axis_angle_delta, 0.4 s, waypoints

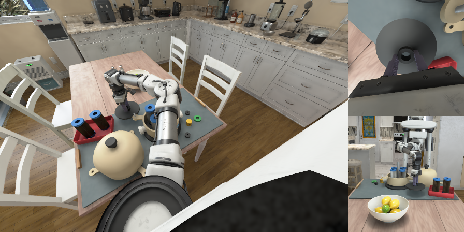R 874 -3 108, 1 -1 -100, -93 36 -1, 41. Base. Head -27 49. Camera 240 -35 652, 58 -30 -75, -45 -89 0

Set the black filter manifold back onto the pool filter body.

position: -1.0 -0.8 9.9; rotation: 0.16 0.99 -0.03 0.1; gripper: 3.1
head: 0.1 0.0
